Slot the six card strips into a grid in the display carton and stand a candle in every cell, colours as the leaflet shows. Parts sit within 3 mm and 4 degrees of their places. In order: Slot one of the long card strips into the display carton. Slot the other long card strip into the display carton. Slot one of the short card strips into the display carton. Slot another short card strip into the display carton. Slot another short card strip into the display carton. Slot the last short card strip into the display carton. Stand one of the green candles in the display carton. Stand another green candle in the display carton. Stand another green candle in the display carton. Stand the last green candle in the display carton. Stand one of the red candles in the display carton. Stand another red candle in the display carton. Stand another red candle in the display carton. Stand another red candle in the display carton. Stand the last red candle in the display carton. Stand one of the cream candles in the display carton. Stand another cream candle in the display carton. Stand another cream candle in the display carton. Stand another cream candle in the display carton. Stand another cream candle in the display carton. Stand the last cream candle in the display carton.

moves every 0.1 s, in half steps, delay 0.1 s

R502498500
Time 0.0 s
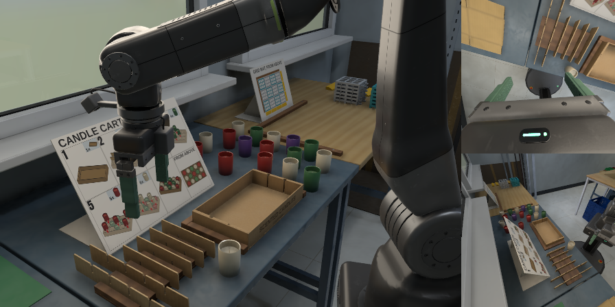C524 R462587403500600500523500597110e543486388

B500497498
B500489493
B499478486
B498467479
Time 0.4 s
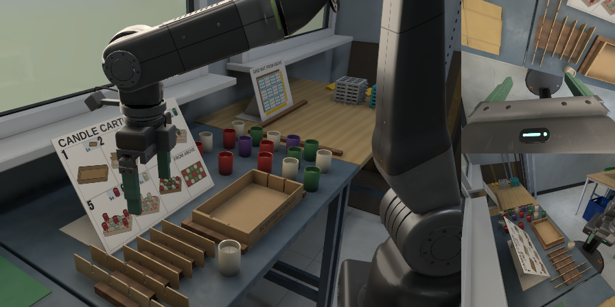C524 R463586410500600500525500597110e544486393

B497458472
B497450467
B497443463
R502500500 B496438459
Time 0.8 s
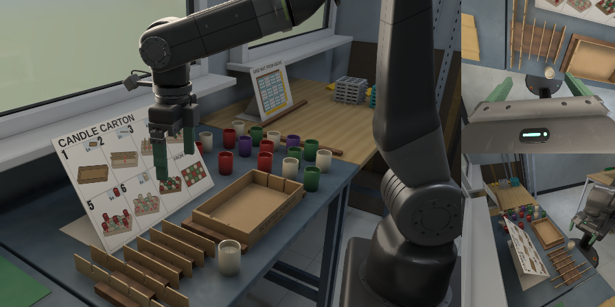C524 R471586437500600500533500594110e549486410

B495435457
B495434457
B495435457
B496438459
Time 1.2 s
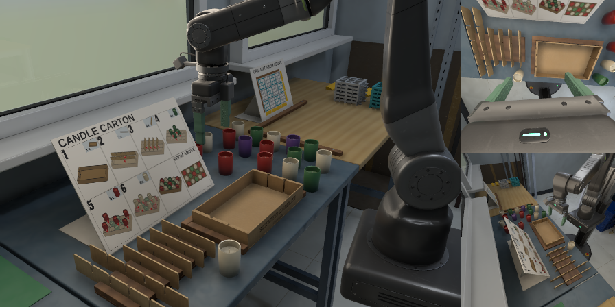C524 R488587479500600500545500589110e562486442

B496443462
B497449466
B497456471
B498465477
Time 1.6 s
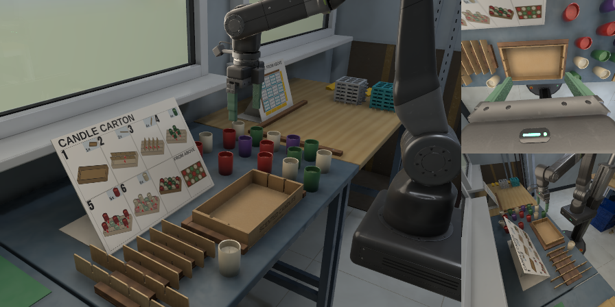C524 R507587513500600500555500584110e576486469

B499476484
B500487491
hold
hold
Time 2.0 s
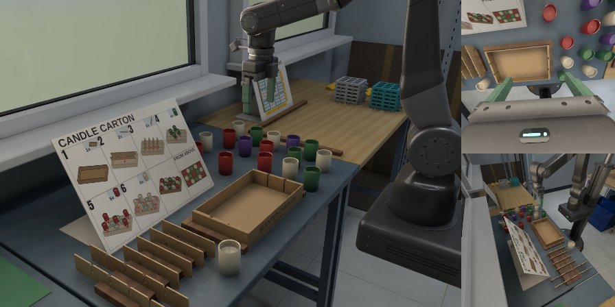C524 R515587525500600500558500581110e584486480

hold
hold
hold
R494502487500500500460
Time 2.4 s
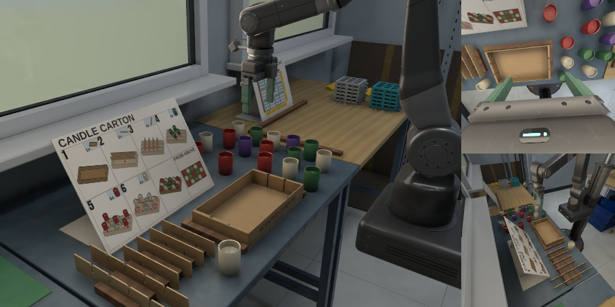C524 R515587525500600500558500581110e584486480

R483508470500500500460
R469514449500500500460
R459518431500500500460
R451522419500500500460
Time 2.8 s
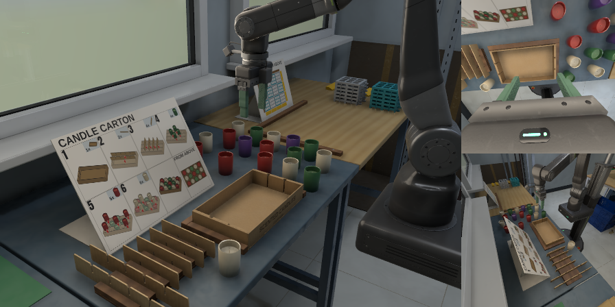C524 R508590515501600500558500581060e581487478

R448524414500500502464
R448524414
R450524415
R448524414
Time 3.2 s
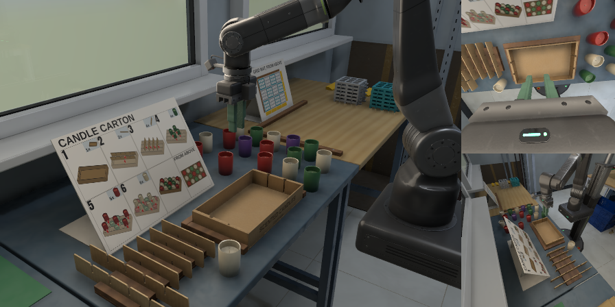C524 R498594498500600500558500581024e575488474

R448524414
R450524415
R449524417
R449524417
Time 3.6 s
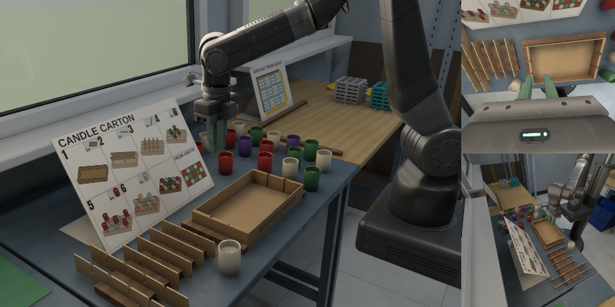C524 R486600479500600500558500581024e565492467

R449524417
R449522417
R449522417
R450524415
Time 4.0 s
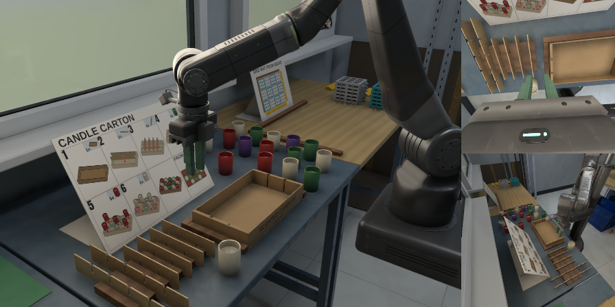C524 R474606461500600500558500581024e555498459

R450524415
R449522417
R449522417
R449524417
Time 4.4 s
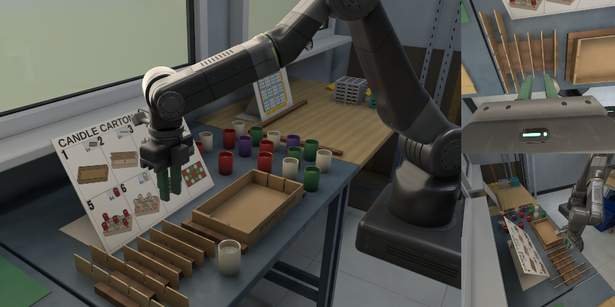C524 R462611442500600500558500581024e545507450

R451524419
R457520428
R467514442
R478510459
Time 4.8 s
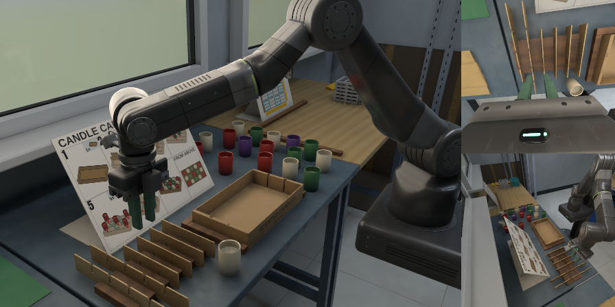C524 R452616425500600500558500581024e536518440

R486506477
R496500489
hold
R502498500
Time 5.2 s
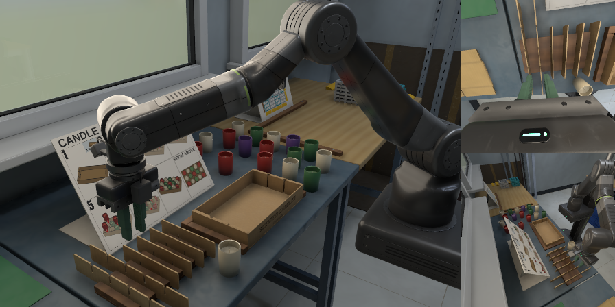C524 R449618420500600500558500581024e533523437

hold
hold
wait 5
R504496501
hold
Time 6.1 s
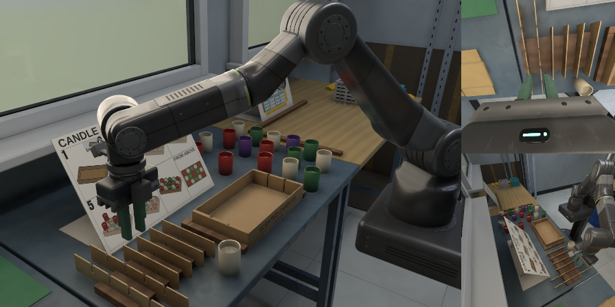C524 R449618420500600500558500581024e533523437

R504496501
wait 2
R501512504
R496530509
R491556516
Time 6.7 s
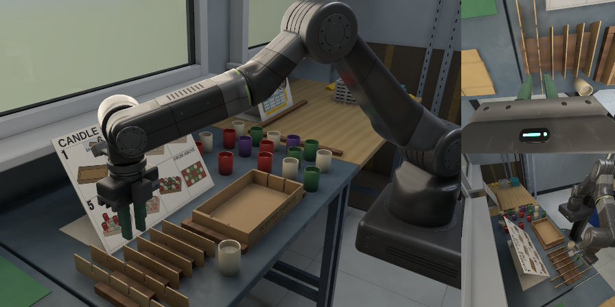C524 R449618420500600500558500581024e533523437

R490576520500498500500
R493584517
R496578509
R502564502
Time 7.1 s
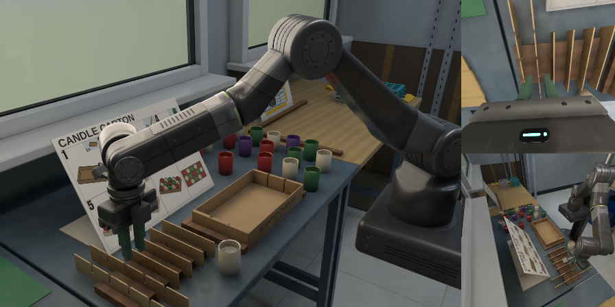C524 R446634424500600500557500582024e527531437

R502550500
R502536500
R502524500
R504510501
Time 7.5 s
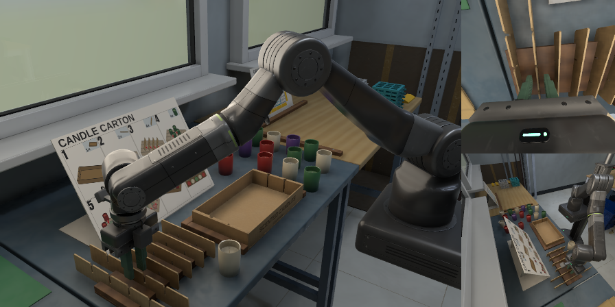C524 R446647424500600500557500582024e523538436

hold
hold
R502498500500500500476
hold
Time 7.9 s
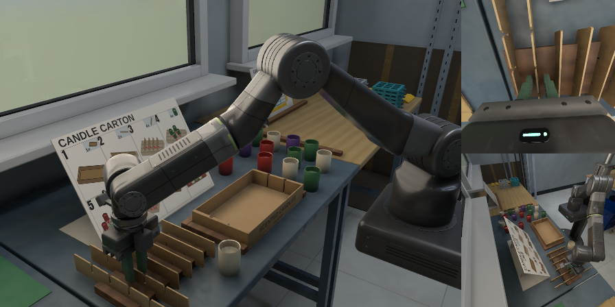C524 R446648424500600500557500582024e523538436

hold
hold
R502494500
R502480500
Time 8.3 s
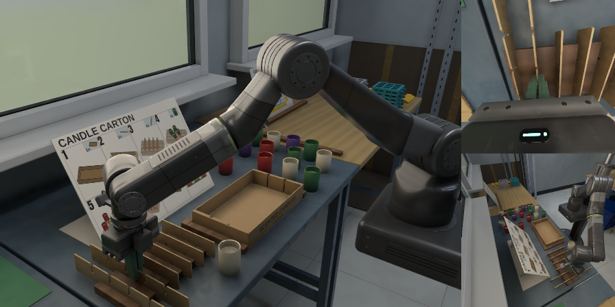C524 R446648424500600500557500582002e523538436

R504462501
R504432501
R505410505500502500500
R521418527500514500500
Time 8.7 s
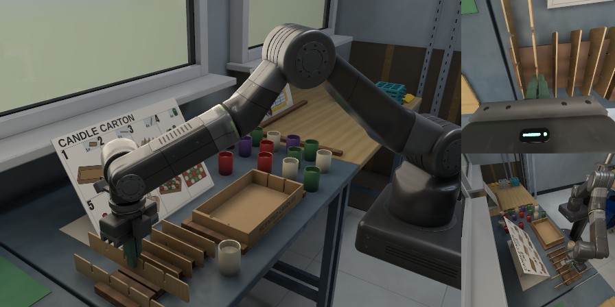C524 R446637424500600500557500582002e526533436

R537444548500526500500
R545472560500534500500
R550492565500538498500
R552500565500538500500
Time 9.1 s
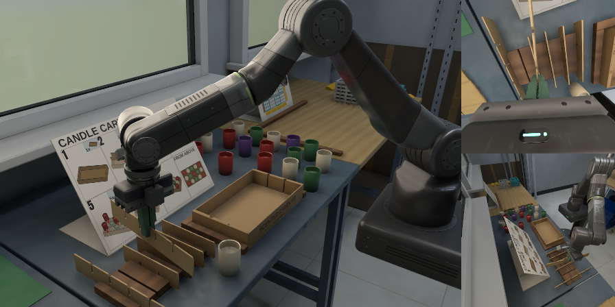C524 R454627435500600500573500568002e533521442

R552500567500538500500
R552498567500538500500
R550500567500536500500
R550500565500536500500
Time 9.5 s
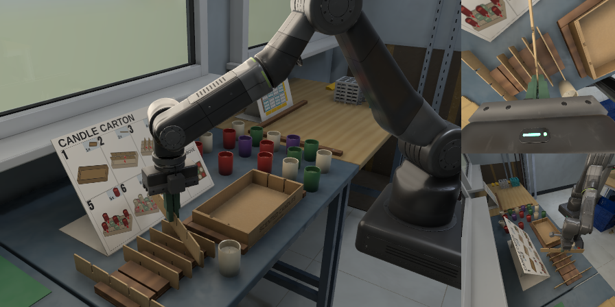C524 R465627450500600499590500544002e538513450

R550500565502538498500
R552498567502538498500
R552498567500538500500
R552500567500538500500
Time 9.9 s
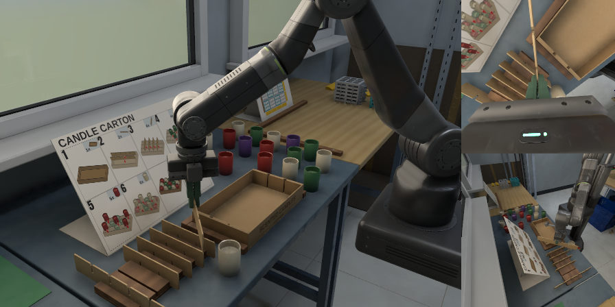C524 R476628464500600500599500517002e543507457

R550500567500538500500
R550500565500536500500
R552500565500536500500
R550498567502538500500
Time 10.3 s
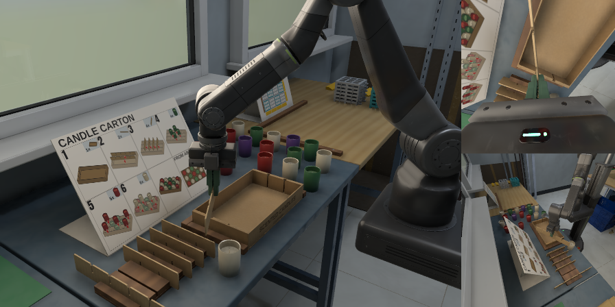C524 R486628479500600499599500488002e548502465

R550500567502538500500
R550500567500538500500
R550500565500536498500
R546500558500532500500
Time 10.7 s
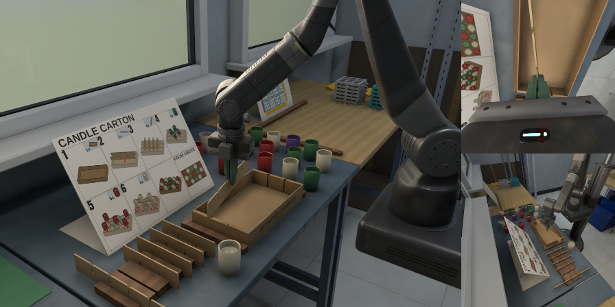C524 R497628493500600499592500460002e553499472

R539500549502528500500
R528498534502520500500
R517498520500512500500
R509498508
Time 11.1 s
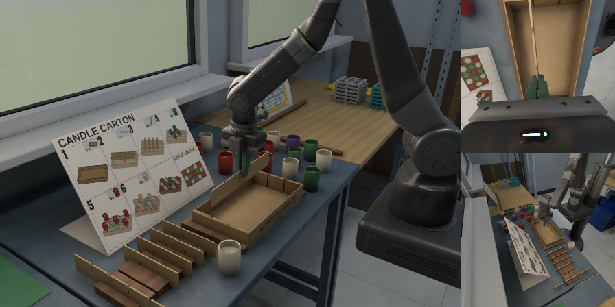C524 R504628503500600500583500444002e556497477

hold
hold
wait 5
R500514500
R500528500
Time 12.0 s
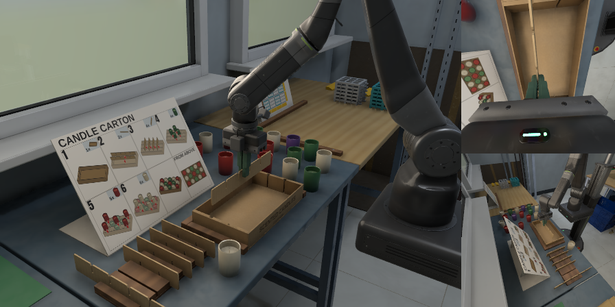C524 R505629503500600500582500443002e557497478

R500532500
R500530498
R502528498
R502524500
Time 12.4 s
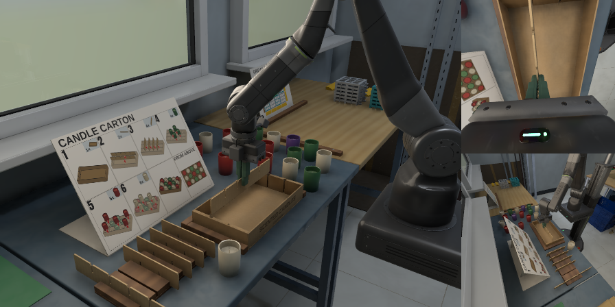C524 R504636503500600500582500443002e552500479

R502526500
R502530500
R502534500
R502536500
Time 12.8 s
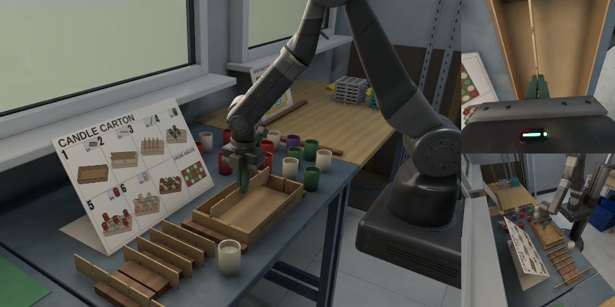C524 R504642503500600500582500443002e547504480

R502530498
R502518498
R502508500
hold
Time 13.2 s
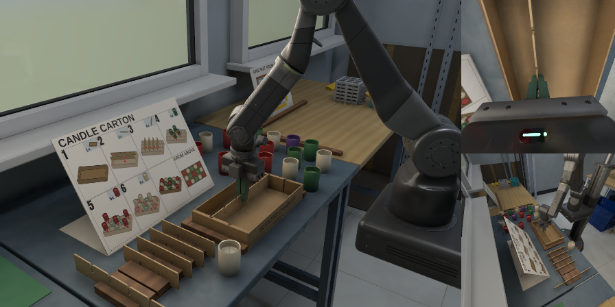C524 R504648503500600500582500443002e542508480

hold
R502498498500500500522
hold
hold
hold
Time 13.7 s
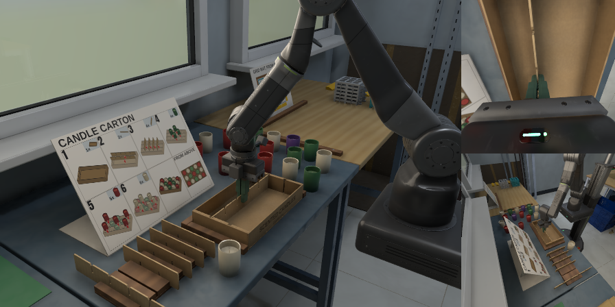C524 R504648503500600500582500443002e542508480

hold
hold
R502496500
R502484500
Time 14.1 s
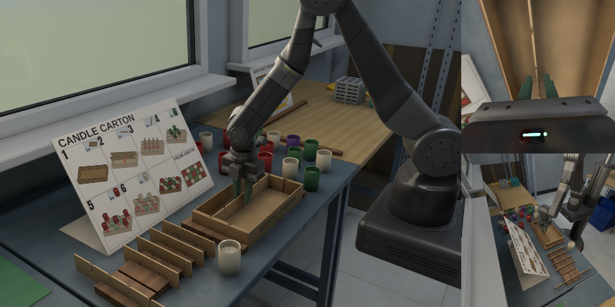C524 R504648503500600500582500443024e542508480

R500466498
R494444489500494500500
R484432477500488500500
R470452455500478500500
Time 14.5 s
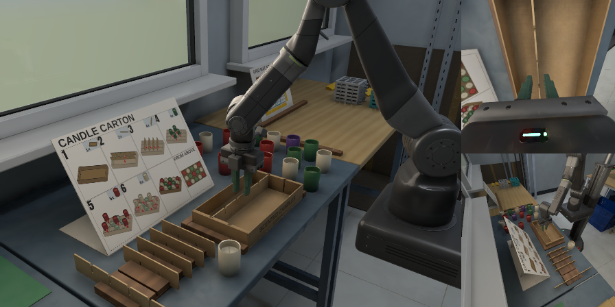C524 R502637501500600500585500447024e549502477

R455482438500468500500
R449498429500464500500
R451498429500464500500
R451496429500464500500
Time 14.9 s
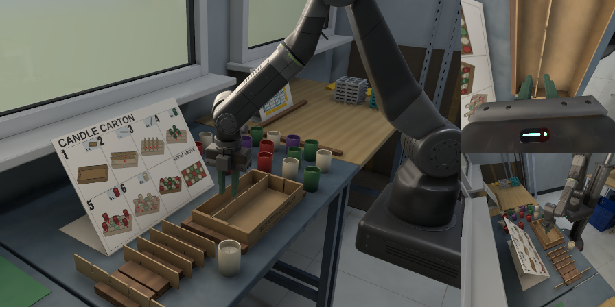C524 R493635488500600500594500467024e548503471

R451498429500464500500
R450498431498464500500
R452498431498464502500
R452498431500464502500
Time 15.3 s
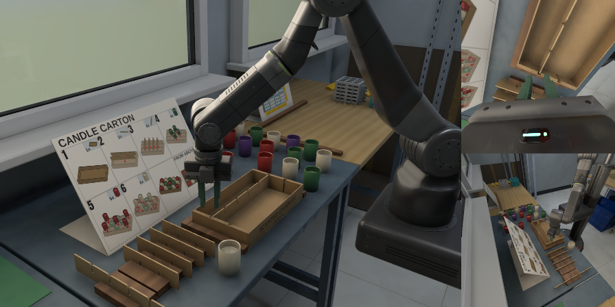C524 R480635470501600500600499498024e542508461

R451498429500464502500
R451498429498464500500
R452498431498464500500
R450496431500464500500
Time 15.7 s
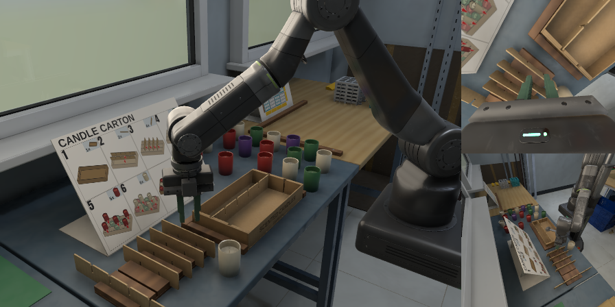C524 R469635455501600500597499525024e537514453

R450496431500464502500
R451498429500464502500
R452498431500464500500
R452498431500464500500
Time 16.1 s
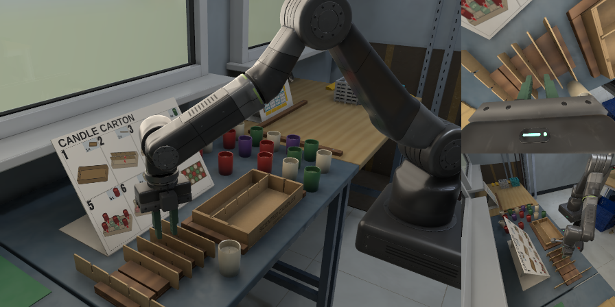C524 R459635441500600501588499548024e533519447

R450498431498464502500
R450498431498464502500
R454496432500464500500
R459496439500470500500
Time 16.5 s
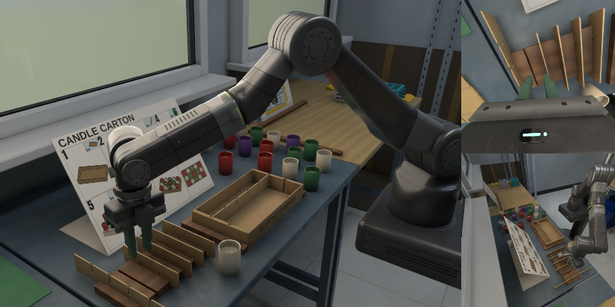C524 R447635426500600500571500570024e528529439

R465498450500476502500
R478498467500482502500
R488498479498488500500
hold
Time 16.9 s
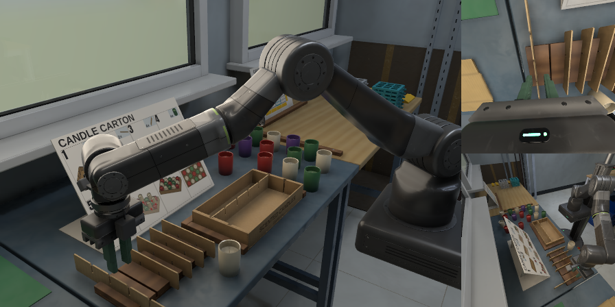C524 R441634416500600501558499581024e524538433

hold
R502496500500500502500
hold
hold
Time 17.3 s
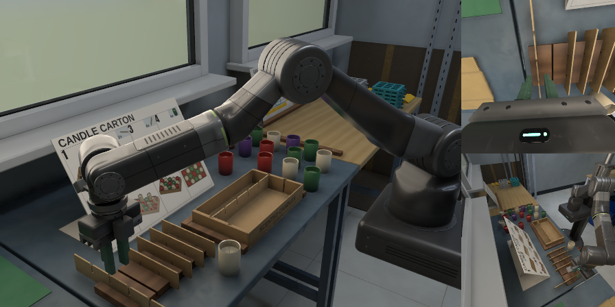C524 R440634416500600500557500582024e524539433

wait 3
R502514500
R502534500
R502548500
R502550500
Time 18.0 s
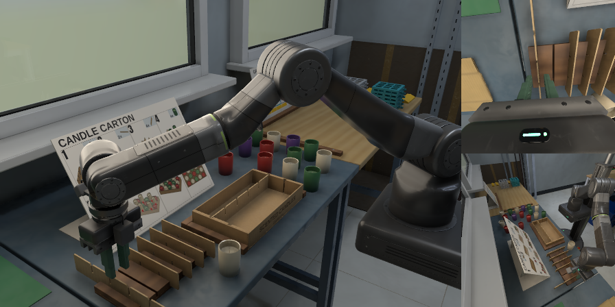C524 R440638416500600500557500582024e523541432

R504540501
R504528501
R502512500
hold
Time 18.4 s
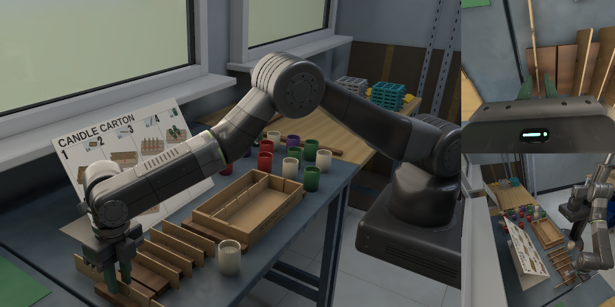C524 R440647416500600500557500582024e521545431

hold
R504498501500500500476
hold
hold
hold
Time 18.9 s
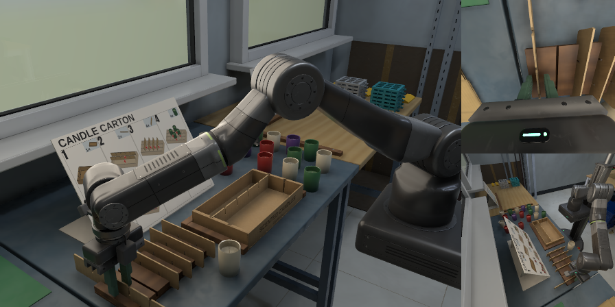C524 R440648416500600500557500582023e521546431

hold
hold
R502488500
R502472500
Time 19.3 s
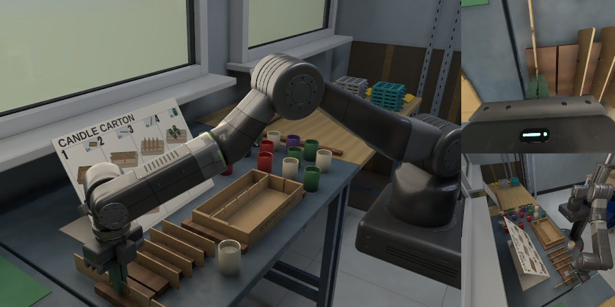C524 R440648416500600500557500582002e521546431

R502446500
R502416500
R515410515500508500500
R537430538500522500500
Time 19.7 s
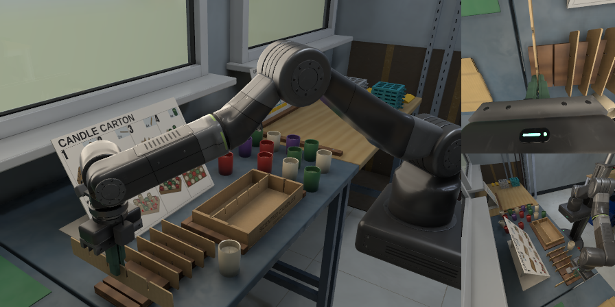C524 R440634416500600500558500582002e523540432

R554458556500530500500
R563482563500534500500
R566496566502538498500
R566500566502538498500
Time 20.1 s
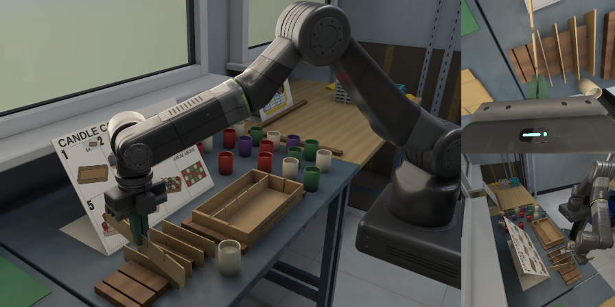C524 R452627428500600500575500566002e531524439

R566500566500538500500
R566500568500538500500
R566498568500538500500
R566498568500538500500
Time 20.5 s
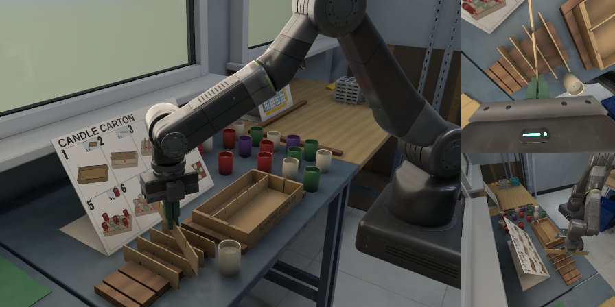C524 R466628443500600500591500541002e539513446

R566500566500538500500
R566500566500536498500
R566500566500536498500
R566500568502538500500
